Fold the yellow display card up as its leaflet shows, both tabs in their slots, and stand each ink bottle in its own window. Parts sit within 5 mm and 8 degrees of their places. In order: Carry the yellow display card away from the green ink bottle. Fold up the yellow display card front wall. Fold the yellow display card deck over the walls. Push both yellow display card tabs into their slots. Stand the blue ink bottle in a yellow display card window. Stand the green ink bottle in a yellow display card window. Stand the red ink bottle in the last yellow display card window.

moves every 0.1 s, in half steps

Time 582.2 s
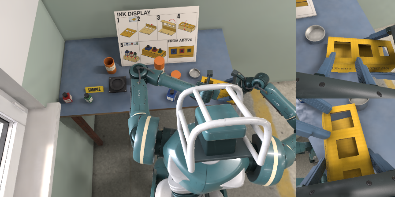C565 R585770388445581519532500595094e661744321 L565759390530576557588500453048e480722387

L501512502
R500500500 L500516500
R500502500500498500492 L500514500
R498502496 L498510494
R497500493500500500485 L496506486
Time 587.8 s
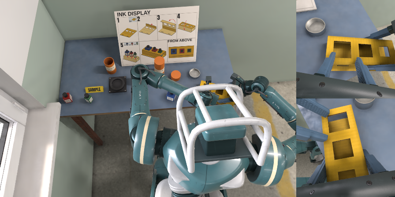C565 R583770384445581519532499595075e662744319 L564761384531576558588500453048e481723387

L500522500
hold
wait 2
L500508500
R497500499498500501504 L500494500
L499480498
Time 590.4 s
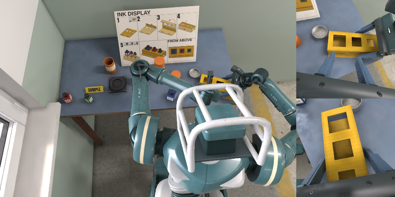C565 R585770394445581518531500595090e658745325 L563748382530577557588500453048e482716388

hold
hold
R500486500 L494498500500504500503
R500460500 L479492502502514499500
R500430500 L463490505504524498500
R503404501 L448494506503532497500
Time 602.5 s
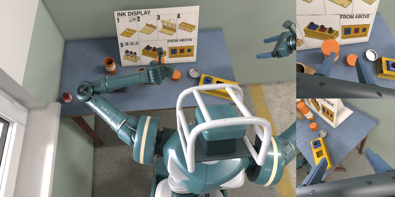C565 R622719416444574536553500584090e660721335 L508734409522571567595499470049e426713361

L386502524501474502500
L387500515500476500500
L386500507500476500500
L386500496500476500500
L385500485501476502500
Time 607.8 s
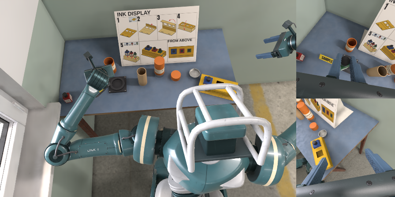C565 R622719416444575536554500584090e660721335 L439713391482571568597500525021e408706300

L612500529500522500500
L610500523500522500500
L610502519500520500500
L611500516499518498500
L613500516499518498500
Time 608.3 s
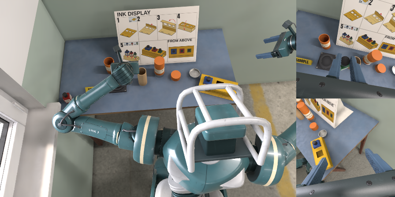C565 R622719416444575536554500584090e660721335 L469713398495571570600500506021e411710333

L612500514500518500500
Re500500500 L613500511502518499500e566500616
Re500500500 L615498510502520499500e565476592
L615498506500520500500e561456574
L614500498500522500500e564456564
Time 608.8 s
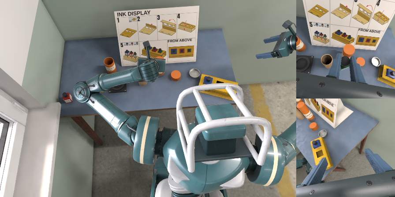C565 R622719416444575536554500584090e660721335 L499713401507571570599500490021e428707362

L612500488500522500500e567454556
L611500481499524498500e572462552
L612500473499524498500e574460547
L611500469500524500500e573458541
L611500469502524499500e581466538
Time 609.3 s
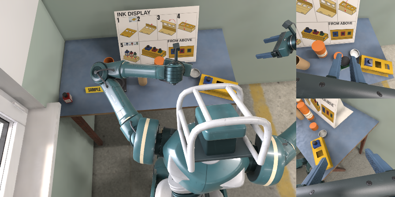C565 R622719416444575536554500584090e660721335 L528713396521571567595500469021e447696376

L610500473500526500500e586480535
L613500479499526498500e591488531
L613500485499524498500e589492526
L614500493499524498500
L612500499500524500500
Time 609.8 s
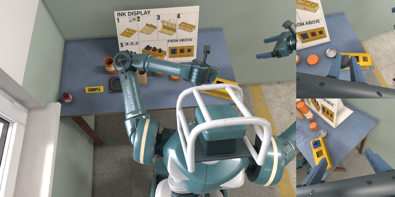C565 R622719416444575536554500584090e659721335 L555713391534571561587500451021e471692384

L612500503500524500500
L612500503501524497500
L606508505501522497500
L597520505499522498500
L573538504500518500500
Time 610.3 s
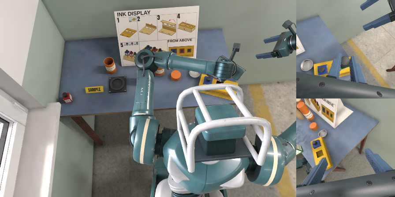C565 R622719416444575536554500584090e659721335 L587715392547571552574500433021e492694385

L546554502502514499500
L524564501501512497500
L512570502499510498500
L505572502500508500500
L504570500500506500500
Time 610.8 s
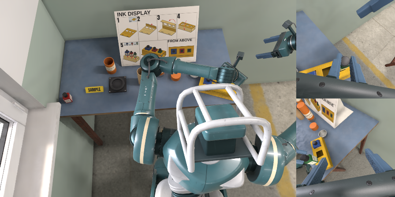C565 R622719416444575536553500584090e659721335 L594732392553571547566500425021e494704387

L504562498500506500500
L504550498500506500500
L502528499
hold
hold
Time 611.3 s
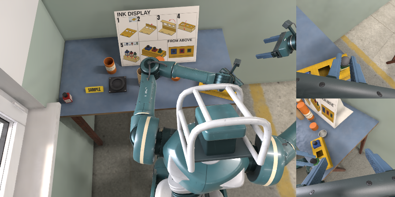C565 R622719416444574536553500584090e660721335 L595743392554571545564500423021e494711387

hold
hold
hold
L501498502
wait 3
L500502500
L500508500500498500500e500494500
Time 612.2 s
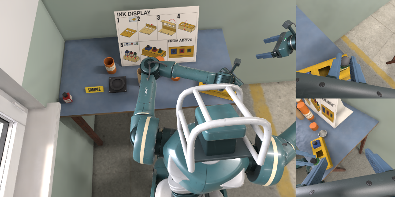C565 R622719416444574536553500584090e660721335 L595743392554571545564500423021e494711387

L498512501e500500500
L499510498500498500500e498504501
L498512501
L500512500500498500500
L500512500
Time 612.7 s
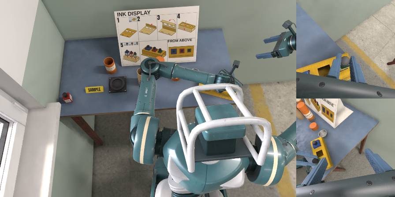C565 R622719416444575536554500584090e660721335 L594746392553571546565500424021e494711387

L500512500
L500512500
L500512500
L500512500
L500512500
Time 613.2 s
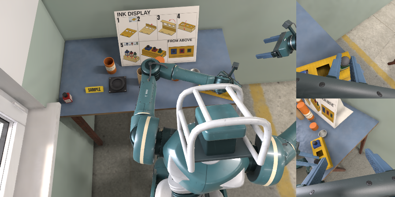C565 R622719416444574536554500584090e660721335 L594749392553571546565500424021e494713387

L500510500
L500510500
L500512500
L500512500
L498512501
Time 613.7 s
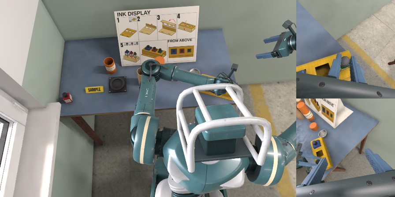C565 R622719416444574536553500584090e660721335 L594752392553571546565500424021e494715387

L498512501
L500512500
L500512500
L500512500
L500510500
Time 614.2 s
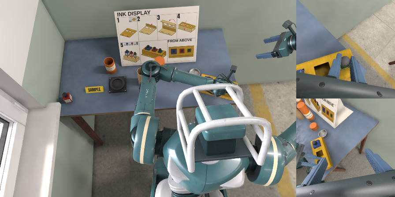C565 R622719416444574536553500584090e660721335 L594755392553571546565500424021e493717387

L500510500
L500500500
hold
hold
hold
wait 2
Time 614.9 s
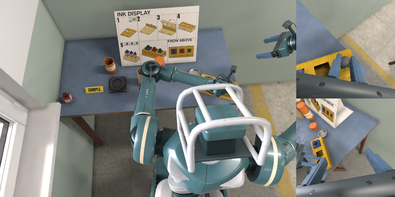C565 R622719416444574536554500584090e660721335 L594755392553571546565500424021e493717387

L500500500500500500516
hold
hold
hold
L500498500500498500508
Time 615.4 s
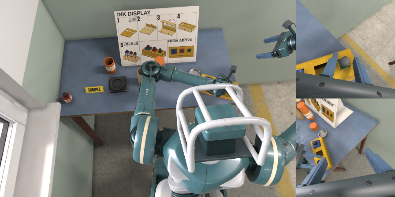C565 R622719416444574536554500584090e660721335 L594755392553571546565500424041e493717387

L500476500
L500450500500496500505
L492424501500488500500
L482410503500478500500
L449426502500472500500
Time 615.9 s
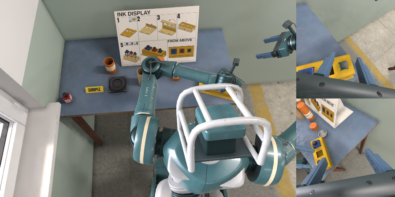C565 R622719416444574536553500584090e660721335 L592738393548571552574500432050e495710387

L415456503501472502500e453464502
L392482506500474500500
L388496506500476500500
L387502504500476500500
L387502504501476502500
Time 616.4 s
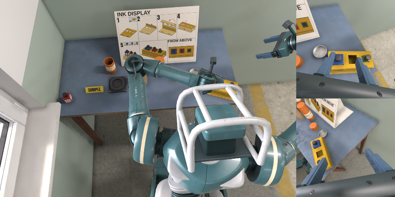C565 R622719416444574536553500584090e659721335 L564734393535570562587500451050e478705387

L386502509499478503500
L386502513498478501500
L387502519500478500500e403500469
L387502526501478502500
L390502533499478503500
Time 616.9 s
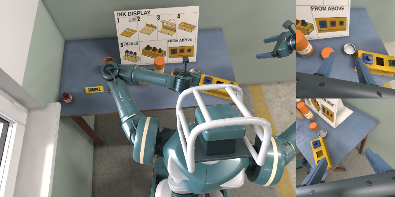C565 R622719416444574536553500585090e659721335 L534734398522571567595500469050e453706381

L394502536498480501500
L393502539500480500500
L393500540500480500500e413508432
L395500540501480502500e420500429
L396500537501480502500
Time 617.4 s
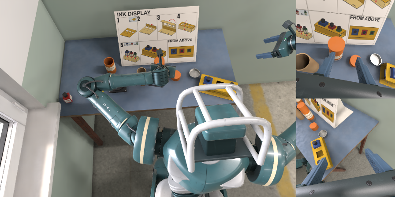C565 R622719416444574536553500584090e660721335 L506735408510571570599500486050e429709364

L393500530500480500500
L389500520500480500500
L389500503500480500500
L390500490500482500500
L391500478500482500500
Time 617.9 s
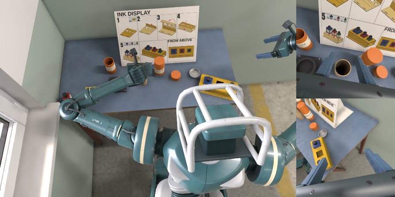C565 R622719416444574536553500585090e660721335 L477735409498571571600499504050e414711341

L393500471501482502500
L395500466499482503500
L395500466498484501500
L393500467500484500500e490506389
L393500467500482500500e500510396
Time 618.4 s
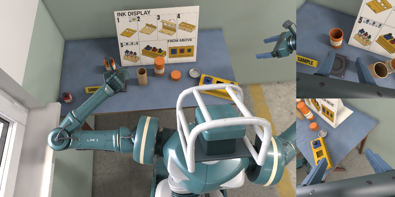C565 R622719416444574536553500585090e660721335 L449735400487571569598500519050e408711311

L395500466500482500500e507510404
L395500466500482500500e513506412
L393500467500480500500e516510424
L392500469498478501500
L390500470498478501500
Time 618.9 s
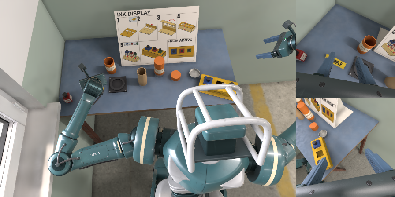C565 R622719416444574536553500584090e659721335 L420735392475571566593500536050e411714289

L393498471500478500500
L391498472501476502500
L391500472501474502500e510502478
L393506471500474500500e507506482
L398514473500474500500e505502487
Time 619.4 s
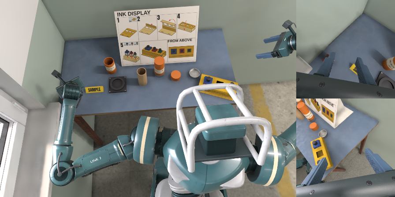C565 R622719416444574536553500584090e660721335 L392736384461571559583500556050e414714280

L417536478500474500500e503504492
L444556486500476500500e502506499
L469560493501480502500
L486548497501486502500
L497528499
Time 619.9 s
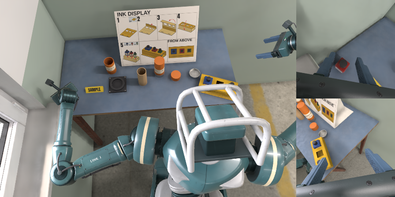C565 R622719416444574536553500584090e659721336 L381748381451571551572500569050e414715279

L500510500
hold
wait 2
L500516500500500500496
L500530500500500500488
L500534500
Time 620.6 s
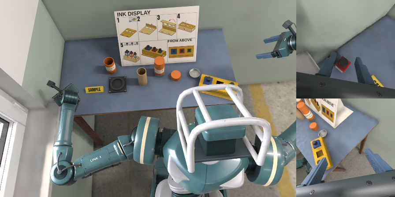C565 R622719416444574536553500584090e659721336 L381752381451571551572500569041e414715279

L500528500
L500516500
hold
hold
L500500500500500500473
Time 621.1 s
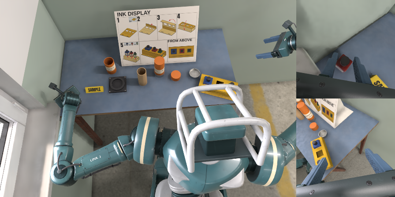C565 R622719416444574536554500584090e659721336 L381756381451571551572500569038e414715279

hold
hold
hold
hold
hold
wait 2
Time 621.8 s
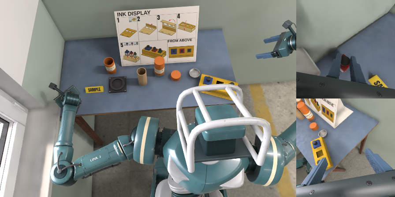C565 R622719416444574536554500584090e659721336 L381756381451571551572500569021e414715279

L501470502500504500500
L503440501500508500500e502498495
L503412501500512500500e500496500
L503398503500516500500e498490501
L514392503500518500500e495490509
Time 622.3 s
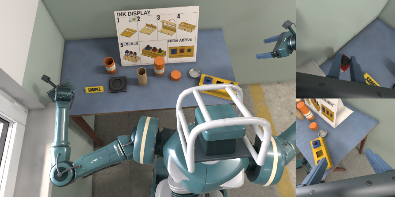C565 R622719416444575536554500584090e660721335 L382736382456571555579500562021e414714279

L528396504500522500500e494492511
L559424506500526500500e496498510
L589454510500530500500
L609480513500532500500
L616494512500532500500
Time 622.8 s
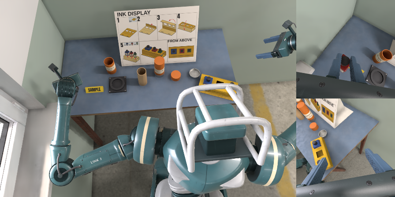C565 R622719416444574536553500584090e660721335 L402721384471571564592501540021e413713281

L616500512500532500500e497508508
L616502512500532500500e494510516
L615502517499532498500e489502526
L616502519499530498500e487496536
L615502526499532498500e484496554
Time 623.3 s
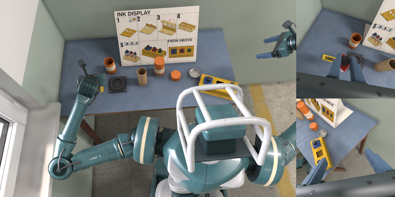C565 R622719416444575536554500584090e660721335 L433722388491571570599500513021e411713286

L613500531502532499500e483496563
L612500533502532499500e484492576
L611500536500532500500e486492586
L611500538499532498500
L611500536500532500500
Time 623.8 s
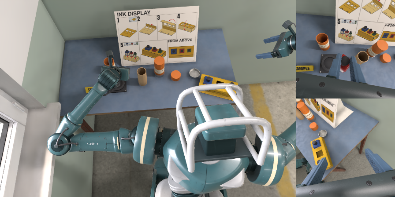C565 R622719416444575536554500584090e660721335 L462722398512571569599500484021e408711308

L614500528500532500500
L614500519502532499500
L616500508501532497500
L616500497499530498500
L616498488500528500500
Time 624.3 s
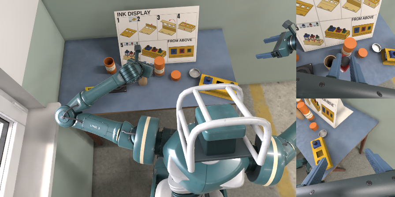C565 R622719416444575536554500584090e660721335 L492722401530571563590500457021e411710334

L615498484500528500500e537492593
L614500483500528500500
L613500481500528500500
L614500483499528498500
L615500484501528497500
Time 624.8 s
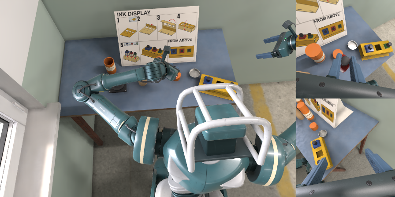C565 R622719416444575536554500584090e660721335 L523722396545571553576500435021e426708360

L615500489502530499500
L616498493500530500500e582492572
L616498497499530498500e582492561
L612498499499530498500
L613500500500532500500
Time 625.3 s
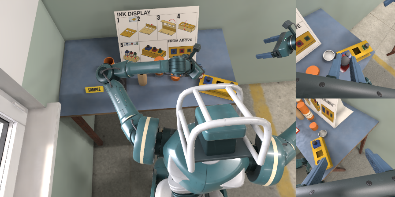C565 R622719416444575536554500584090e660721335 L550722395557571541558500419021e448706378

L614500502500532500500
L609506502501532497500
L602514501501530497500
L579532502499528498500
L555550501500524500500
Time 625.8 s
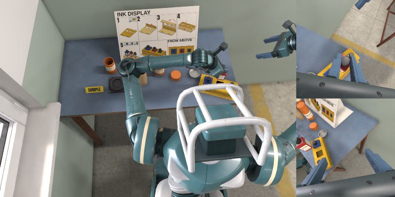C565 R622719416444575536554500584090e660721335 L579727396567571522531500405021e470709386

L529564501501520497500
L513570501501516497500
L506564500500514500500
L504548498500510500500
L502526499500506500500
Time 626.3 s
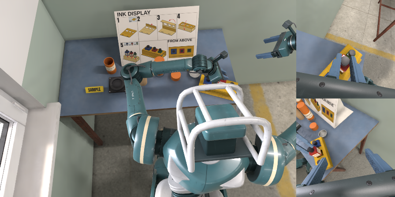C565 R622719416444574536554500584090e660721335 L582742395569571513519500402021e472720386

L500510500
hold
hold
hold
L498504501
L498508501e496496500
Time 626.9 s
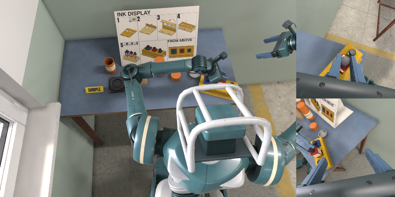C565 R622719416444574536554500584090e660721335 L582743395569571513518500402021e471721386

L498512501
L498510501
L498512501
L498512501
L499512498500498500500
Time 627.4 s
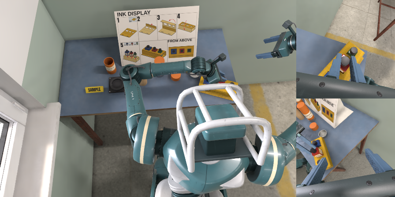C565 R622719416444574536554500584090e660721335 L582746396569571513519500402021e471721386

L499510498
L500512500
L500512500
L500512500
L500512500
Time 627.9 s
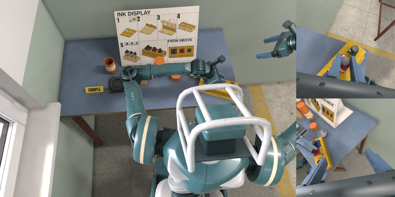C565 R622719416444574536553500584090e660721335 L582749395569571514519500402021e470723386

L500512500
L500510500
L500510500
L500512500
L500512500
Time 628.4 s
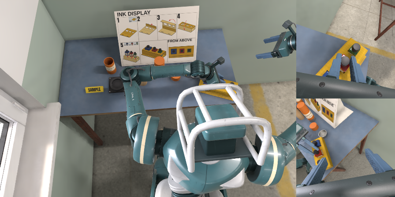C565 R622719416444574536553500584090e660721335 L582753396569571514519500402021e470725385

L500512500
L500510500
L500510500
L500512500
L500512500
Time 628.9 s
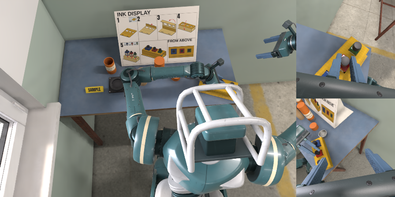C565 R622719416444574536553500584090e660721335 L582755395570570514519501402021e470726385

L500500500
hold
hold
hold
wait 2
L500500500500500500515
